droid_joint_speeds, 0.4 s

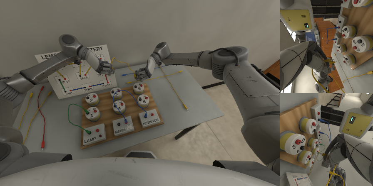R joints 77 32 -97 61 -13 85 -12, 576 49 171, -13 90 -42, -99 -14 0, 0, tips 18 40 122, 19 60 124, 7 49 67, -11 47 60. L joints 44 60 -44 89 -45 76 29, 573 170 228, 38 -74 -56, 89 46 0, 0, tips 18 -41 122, 19 -63 123, 7 -49 68, -11 -47 60. Torso joints 778. Base. Camera 130 4 617, 59 2 -81, 4 -100 0

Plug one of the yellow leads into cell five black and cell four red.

[-0.13, -0.20, -0.09, -0.31, -0.02, 0.11, -0.18, 1.00, 0.000, 0.003, 0.000, -0.001, 0.002, 0.000, 0.000, 0.000, 0.000, 0.000, 0.000, 0.000, 0.00, 0.00, 0.00, 0.00, 0.00, 0.00, 0.00, 1.00, 0.000, 0.000, 0.000, 0.000, 0.000, 0.000, 0.000, 0.000, 0.000, 0.000, 0.000, 0.000, -0.001, 0.000, 0.000, 0.000]
